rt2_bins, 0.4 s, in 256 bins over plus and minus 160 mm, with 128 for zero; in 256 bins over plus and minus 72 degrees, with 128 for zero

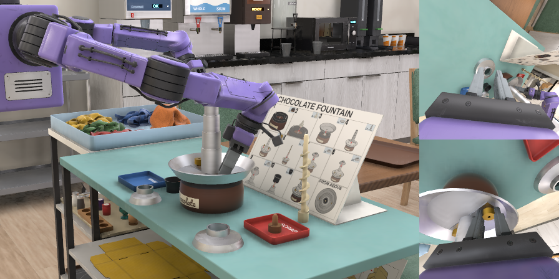R 495 -327 114, -35 23 -91, -55 -83 0, 25. L 684 111 229, 9 -53 -84, 15 -83 54, 26. Base. Camera -310 -1543 537, 51 83 -23, 85 -53 0

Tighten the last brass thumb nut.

0 128 128 128 128 129 128 146 128 128 128 128 128 128 185 128 128 128
